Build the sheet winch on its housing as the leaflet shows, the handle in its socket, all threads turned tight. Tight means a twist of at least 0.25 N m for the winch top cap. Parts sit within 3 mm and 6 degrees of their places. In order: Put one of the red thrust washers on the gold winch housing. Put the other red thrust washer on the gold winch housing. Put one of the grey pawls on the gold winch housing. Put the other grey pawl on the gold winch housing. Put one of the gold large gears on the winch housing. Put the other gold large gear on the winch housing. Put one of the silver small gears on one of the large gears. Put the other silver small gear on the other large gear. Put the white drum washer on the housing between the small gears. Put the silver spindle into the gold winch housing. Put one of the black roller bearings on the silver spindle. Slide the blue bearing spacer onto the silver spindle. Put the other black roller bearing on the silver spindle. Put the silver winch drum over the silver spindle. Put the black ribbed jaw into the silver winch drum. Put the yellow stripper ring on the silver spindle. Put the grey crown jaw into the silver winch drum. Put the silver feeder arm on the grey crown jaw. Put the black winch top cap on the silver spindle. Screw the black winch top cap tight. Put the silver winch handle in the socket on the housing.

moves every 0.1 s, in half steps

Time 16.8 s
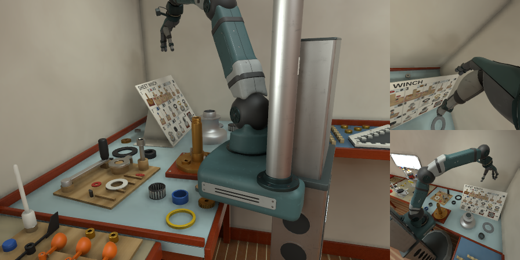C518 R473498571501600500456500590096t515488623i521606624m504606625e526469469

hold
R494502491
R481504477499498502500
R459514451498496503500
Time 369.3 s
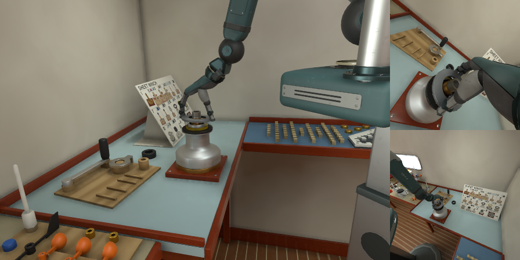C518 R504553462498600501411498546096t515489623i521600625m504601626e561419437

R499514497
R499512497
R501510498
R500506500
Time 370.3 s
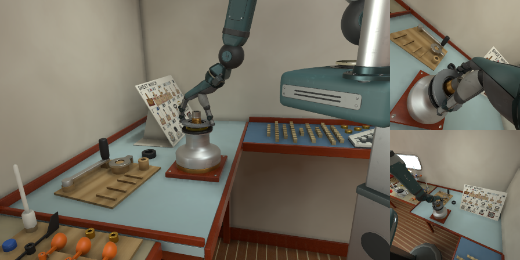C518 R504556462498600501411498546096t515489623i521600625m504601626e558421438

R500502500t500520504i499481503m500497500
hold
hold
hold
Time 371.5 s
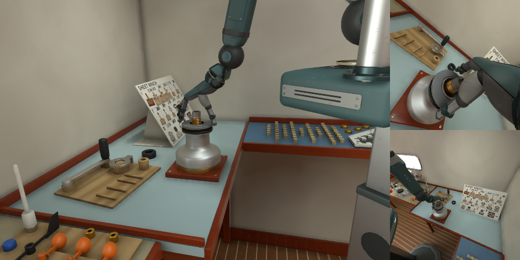C518 R504556461498600501411498546096t515482620i521607624m504611623e558421438

Rt502500500
hold
Rt501500500
hold
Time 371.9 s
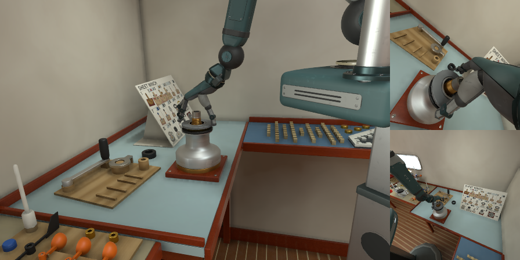C518 R504556461498600501411498546096t517483620i521607624m504611623e558421438

R500492500t498500500
R501476498
R496464495500498500500t499511504i500494502m500488503
R488460488501494498500
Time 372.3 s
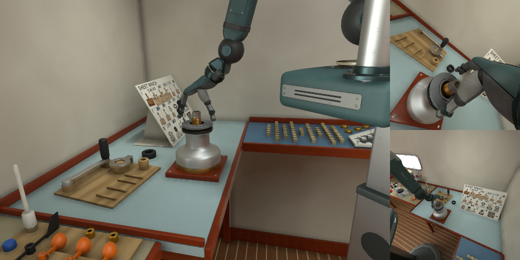C518 R503551461498600501411498545096t515488622i521603625m504605624e561418436

R469474474502486497500t500510503i500494501m500490502
R447494453502478497500t500506501m500495500
R428520434502472497500i500501499
R413542423504470498500
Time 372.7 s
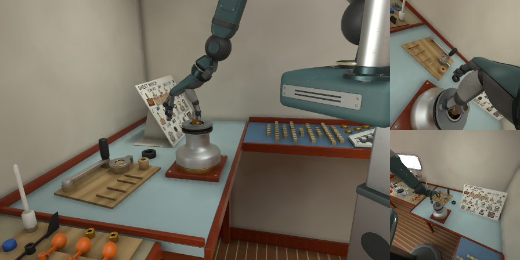C518 R492552451501600503405500530086t515496624i521595627m504598625e558419431

R411562427504472500500
R416574434503476502500
R432570446502482504500t500501500i500508498
R455556463502488504500t500506501i500505499m500498500
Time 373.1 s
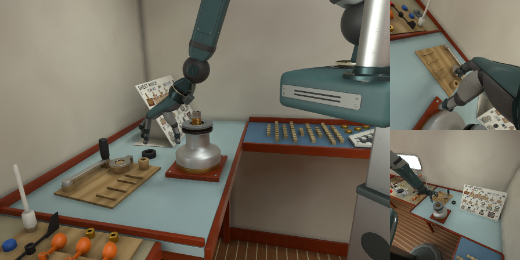C518 R476566439500600506401499515086t515497624i521599626m504597625e543432428

R477534481t499500500m501500500
Rt500498500i500499499
Rm500501500
Rt500499500i500499499
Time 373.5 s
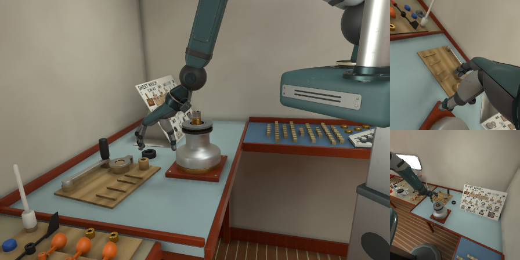C518 R474569438499600506401498513087t515496624i521598625m504597625e539436427

Ri500499500
B504500500
R500500500 B515500500
B531500500
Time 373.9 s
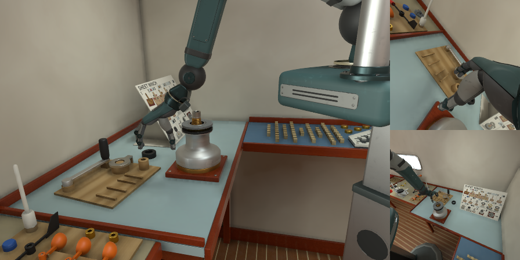C518 R473568440498600506401497513086t515496625i521597626m504597625e538436429

B545500500
B554500500
B558500500
B555500500
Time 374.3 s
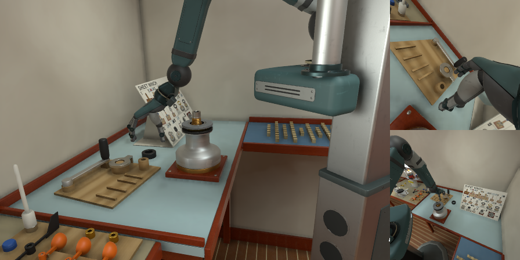C518 R462569461498600506401498513086t515496625i521597626m504597625e528436447

B547500500
B533500500
B517500500
hold
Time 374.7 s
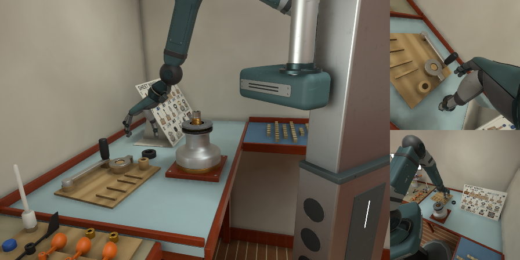C518 R456569471499600506401498513086t515496625i521597626m504597625e521436461

hold
hold
hold
hold
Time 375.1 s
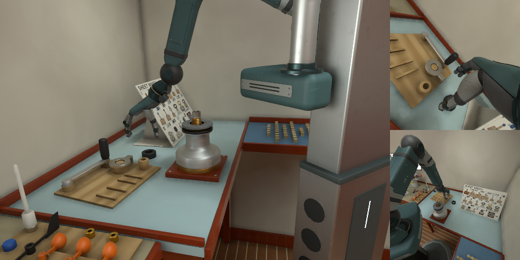C518 R456569471498600506401498513086t515496625i521597626m504597625e521436460

hold
R487506487502496501500
R469516474502490501500
R448532451502484501500
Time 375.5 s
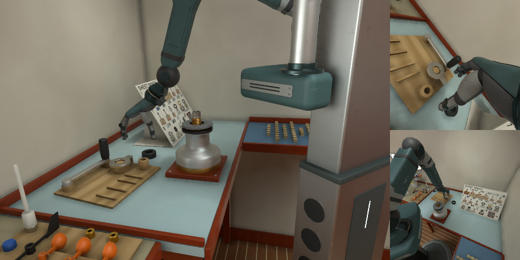C518 R452571467498600507400497509086t515496625i521597626m504597625e519438459

R433544437504480500500
R438540448503484499500
R453526469503490499500
R476512485
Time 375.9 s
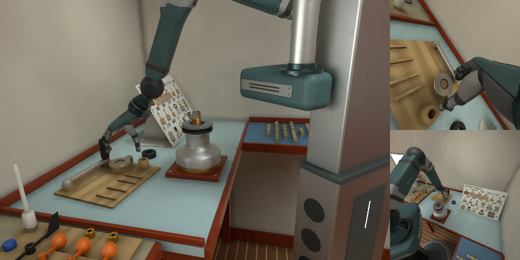C518 R440578459498600509400498499086t515496625i521597626m504597625e513448454

hold
hold
hold
R491512499500500500500
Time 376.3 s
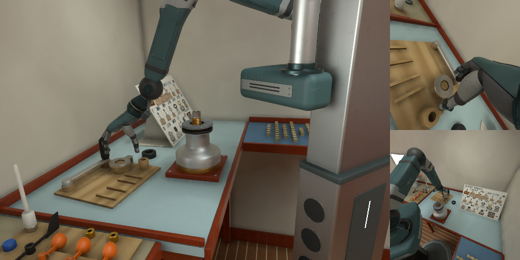C518 R440578458497600509400498499086t515496625i521597626m504597625e512449454

R484526499
R484536499
R490536501
R497534501
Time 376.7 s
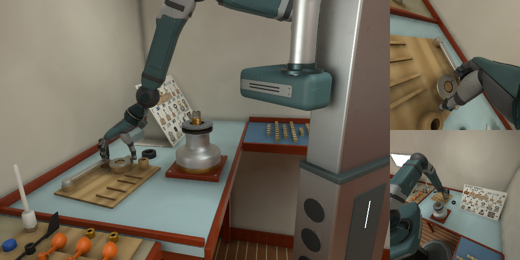C518 R437585458498600509400498498086t515496625i521597626m504597625e509455454

R500528500
R500518500
hold
hold
Rt500504500i500496500m500495500
